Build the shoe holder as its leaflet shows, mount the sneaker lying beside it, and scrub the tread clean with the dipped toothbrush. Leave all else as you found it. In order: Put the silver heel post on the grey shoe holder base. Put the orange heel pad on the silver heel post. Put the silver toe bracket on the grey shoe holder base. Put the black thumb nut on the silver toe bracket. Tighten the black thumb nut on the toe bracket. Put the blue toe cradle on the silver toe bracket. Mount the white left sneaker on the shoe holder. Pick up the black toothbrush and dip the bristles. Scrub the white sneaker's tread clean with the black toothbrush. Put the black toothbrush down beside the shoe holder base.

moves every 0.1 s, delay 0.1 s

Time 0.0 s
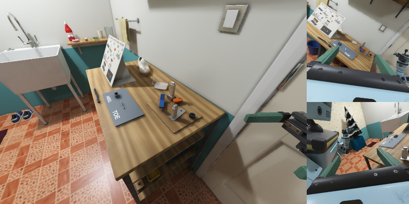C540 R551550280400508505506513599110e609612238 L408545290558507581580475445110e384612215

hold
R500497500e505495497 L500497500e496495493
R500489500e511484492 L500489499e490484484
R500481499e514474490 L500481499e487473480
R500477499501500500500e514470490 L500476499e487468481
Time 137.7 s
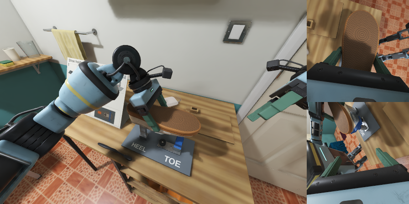C540 R566560301432569477551568553105e639543248 L504574315547586480461500408088e420563291

L500505499
L500506500500500500500
L500505500
L499505500
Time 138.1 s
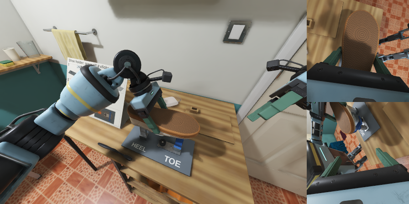C540 R566560301432569477551568553105e639543248 L504577315547586481461501408088e420565291

L500505500
L500505500
L500505500
L500505500
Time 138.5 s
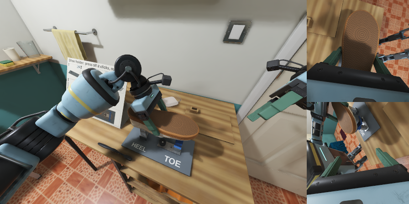C540 R566560301432569477551568553105e639543248 L504579315547586481461501408088e419566290

L500504500
L500504500
L500505500
L500505500
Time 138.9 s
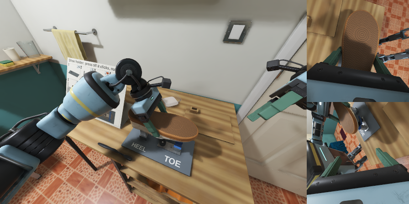C540 R566560301432569477551568553105e639543248 L504582315547586481461501408088e419568290

L500505500
L500505500
L500505500
L500504500
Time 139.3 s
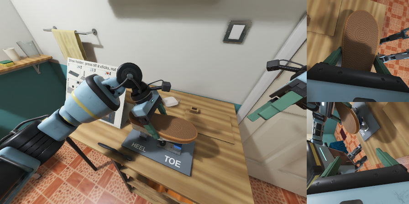C540 R566560301432569477551568553105e639543248 L504584315547586481461501408088e419569290

L500505500
L500506500
L500500500500500500500
hold
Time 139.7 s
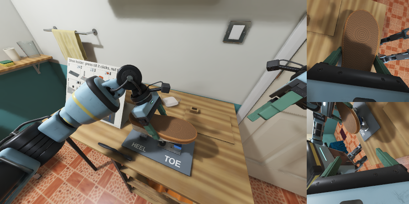C540 R566560301432569477551568553105e639543249 L504585316548586481461501408088e418570289

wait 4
L500501501
L499502502
L499503503
L499506502499500500500
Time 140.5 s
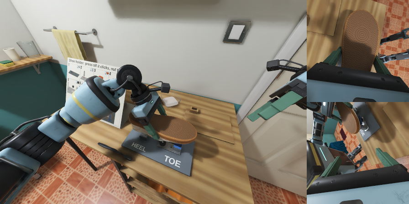C540 R566560301432569477551568553105e639543249 L504585316548586481461501408088e418570289

L500500500500500500500
hold
hold
hold
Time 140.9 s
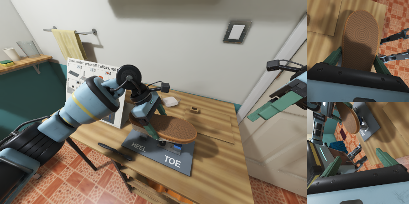C540 R566560301432569477551568553105e639543248 L504585316548585481461501408088e418570289

hold
L500500500500500500522
hold
hold
hold
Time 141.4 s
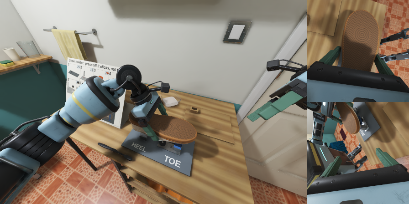C540 R566560301432569477551568553105e639543248 L504585316548585481461501408108e418570289

R499500500500500500460 L499499501
R492501498502499499460 L497493502
R483503495504498497460 L493486503
R470505491507496494460 L488476505
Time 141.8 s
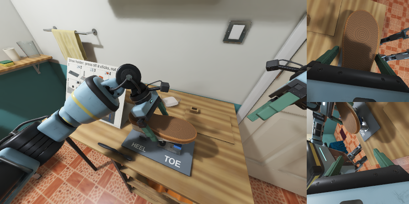C540 R565560301432570477551567554083e639543249 L504584316548586481461501408110e418569289

R459506488509495492460 L483469506
R453507487511495491473 L477469507499499497500
R450508486512494491500 L473473508498498493500
R449508486511494491500e479486535 L468482508497496489500
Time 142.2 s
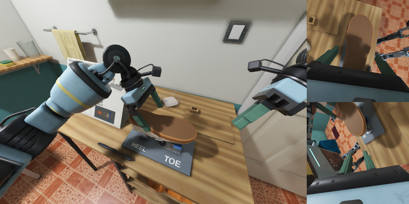C540 R549562296442580483553553566027e636541256 L497572319550585481462501408110e414563290

R449508487511494491500e473482539 L464491508496495486500
R449509490511494491500 L464498507495495484500
R448511492511494491500 L464500507495495483500
R448512495511495492500 L465500507496495483500
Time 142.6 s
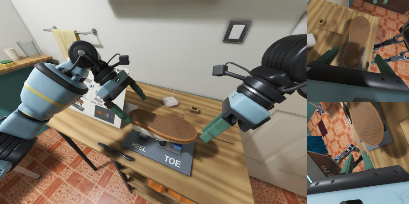C540 R527566291455589492553533578028e624534274 L482567322567572480469503405110e402568284

R449513498510495492500e446479539 L465501507496495483500
R449515501509495493500 L465500507495495483500
R449516503509496493500 L464500507495495483500
R449517504509496493500 L464500507496495484500
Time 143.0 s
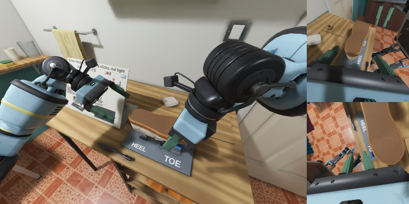C540 R504572290466594503549515586028e600526291 L466567325584551482477504403110e391577275

R450518506509496493500 L465500507496495485500
R456522509507496495500 L473500505496496487500
R465527512505497497500e458505508 L482500504497497491500
R474531515503499499500 L491500503
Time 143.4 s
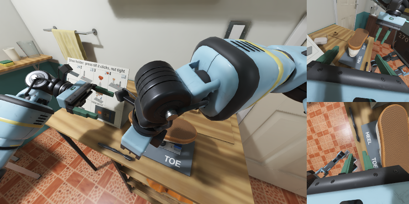C540 R483580292476596513544499590028e573524300 L452567328594530486484502401110e386583267

R480533517 L497500501500500499500
R486528514
R491519510500500500500
R496510506
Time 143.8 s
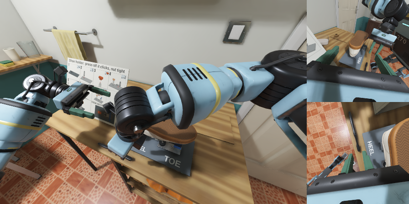C540 R473593298477596515543496590028e562530303 L449567328596526487486502401110e385584266

hold
hold
hold
hold
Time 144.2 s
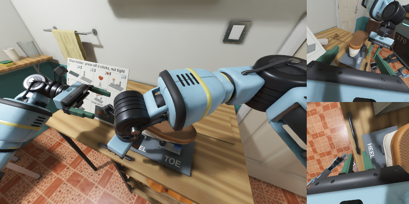C540 R472596300477596515543496590028e561532303 L449567328596526487486502401110e385584266

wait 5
R499508500
R498517500
R497526499
R497529499
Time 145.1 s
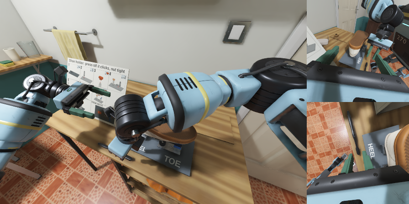C540 R472600300477596515543496590028e560534303 L449567328596526487486502401110e385584266

R497527500
R497521501e496510501
R497517501e497506501
R497514501
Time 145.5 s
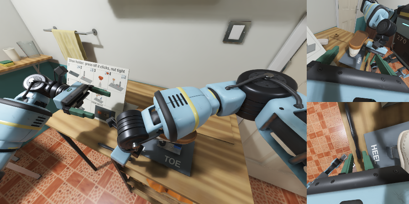C540 R471611299477596515543496590028e558540304 L449567328596526487486502401110e385584266

R498512502
R498509502500499500500
R499506500
hold
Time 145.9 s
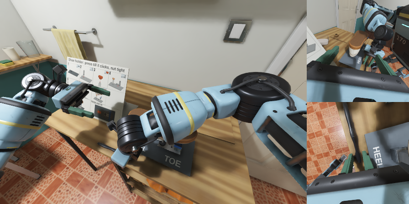C540 R470615300477596515542496591028e557542304 L449566328596526487486502401110e385584266

hold
R500500501500500500472
hold
R500500500
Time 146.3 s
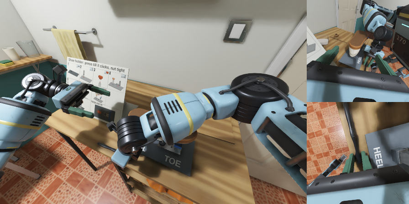C540 R469615300477596515542496591015e556542304 L449566328596526487486502401110e385584266

hold
hold
hold
R501492498
R502483495
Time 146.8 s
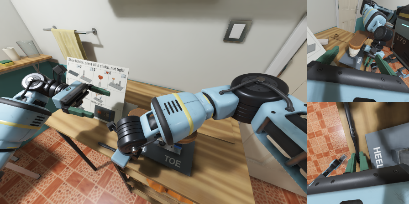C540 R469615300477596515542496591011e556542304 L449566328596526487486502401110e385584266

R504475492
R508470489500500501500
R515462488
R521457486501500502500e524472495 L501500500
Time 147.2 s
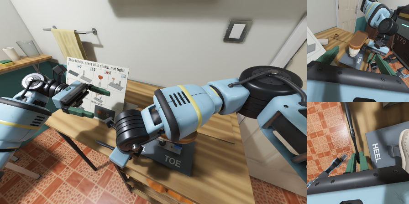C540 R471605297476596515542496591011e559537304 L449566328596526487486502401110e385584266

R524455484501500503500e529471493
R526455485501500503500e531474491
R528456492501500503500e536478489
R529457502501500504500 L500500500
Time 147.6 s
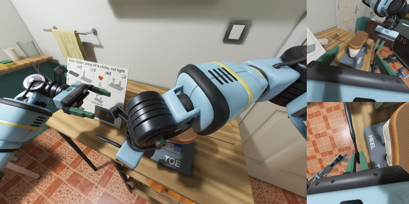C540 R481587291472594517542496591011e571526301 L449567328596526487486502401110e385584266

R530464518502500506500
R529472532502499507500
R528480542503499508500
R525486547503500508500e539515486
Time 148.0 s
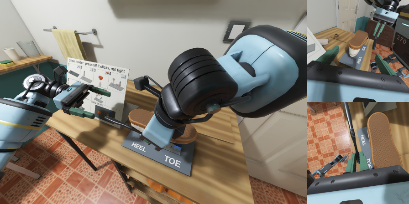C540 R494571298464591519542497591011e591523295 L449567328596526487486502401110e385584266

R523492550504500509500e533515486
R522496551504500509500
R521501551504501508500
R519505552504501508500 L501501500500500499500
